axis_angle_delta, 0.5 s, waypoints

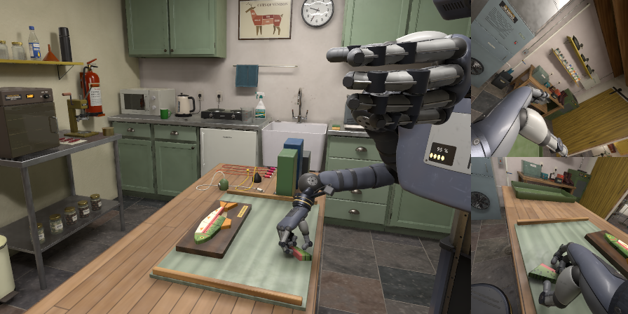R 221 -323 842, 4 38 -92, 100 -3 3, 22, tips 16 21 107, 17 73 108, 7 43 74, -10 40 66, -22 39 59. L 572 79 1370, 77 -63 -1, -63 -77 12, 96, tips 15 12 123, 21 -106 124, 4 -106 125, -13 -107 122, -28 -104 102. Base. Camera 826 288 1358, -51 -82 -26, -85 53 1

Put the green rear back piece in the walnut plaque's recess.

right position: 0.0 0.0 0.0; gripper: 1.2; thumb: 0.1 0.5 0.0; index: 0.1 -1.0 0.0; middle: 0.0 0.0 0.0; ring: 0.0 0.0 0.0; little: 0.0 0.0 0.0
left position: 0.0 0.0 0.0
base: 0.0 0.0 0.0
